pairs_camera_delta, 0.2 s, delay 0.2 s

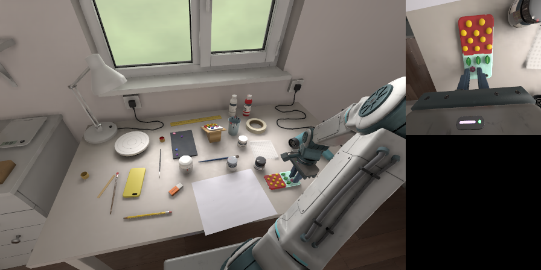R 383 179 757, 0 74 67, -20 -66 72, 17. Base. Head -11 42. Camera 1421, 0 -74 -67

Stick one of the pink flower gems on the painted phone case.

position x=+1 y=-1 z=-1 rotation rx=+0.0 ry=-0.1 rz=+0.1 grip=-8 | base forward=+0 left=+0 turn_left=+0.0
